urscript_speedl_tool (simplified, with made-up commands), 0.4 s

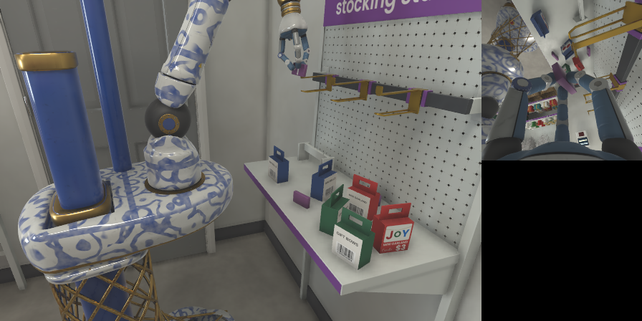R 175 69 959, 12 95 -27, 83 -25 -51, 17, tips 0 -16 146, 15 8 148, -13 10 147. Base. Camera 461, -1 38 93, 100 2 0

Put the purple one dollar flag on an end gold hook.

speedl(in_tool([0.085, -0.002, -0.062, 0.01, -0.16, 0.39]), a=5)
rq_move(252)
set_thumb([0.000, 0.000, 0.000])
set_index([0.000, 0.000, 0.000])
set_middle([0.000, 0.000, 0.000])
set_base([0.000, 0.000, 0.000])
